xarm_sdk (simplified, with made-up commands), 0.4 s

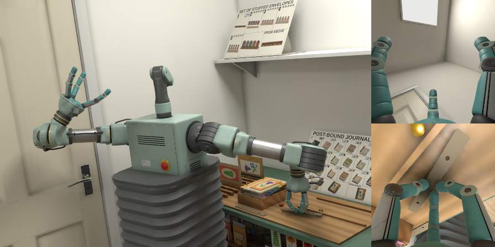R 353 -396 32, 1 2 -100, -100 -2 -1, 14, tips 0 -18 145, 11 8 144, -11 8 143. L -263 77 680, 53 -39 75, 43 -64 -64, 142, tips 0 82 147, 71 -41 147, -71 -41 147. Base. Camera -1237 -1199 756, 74 64 -17, 64 -76 -11
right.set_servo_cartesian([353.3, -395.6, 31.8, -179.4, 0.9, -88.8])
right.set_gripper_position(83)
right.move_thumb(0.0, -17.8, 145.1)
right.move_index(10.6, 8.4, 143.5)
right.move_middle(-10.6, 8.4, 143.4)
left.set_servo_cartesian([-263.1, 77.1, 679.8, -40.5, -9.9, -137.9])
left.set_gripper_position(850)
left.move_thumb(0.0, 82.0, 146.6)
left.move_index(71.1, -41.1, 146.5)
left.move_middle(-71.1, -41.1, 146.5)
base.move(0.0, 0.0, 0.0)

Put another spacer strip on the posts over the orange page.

right.set_servo_cartesian([352.6, -400.2, 102.6, -180.0, 0.7, -104.3])
right.set_gripper_position(3)
right.move_thumb(0.0, -13.9, 143.4)
right.move_index(10.2, 5.7, 142.8)
right.move_middle(-9.4, 5.4, 142.3)
left.set_servo_cartesian([-263.8, 77.3, 679.7, -40.5, -10.0, -137.9])
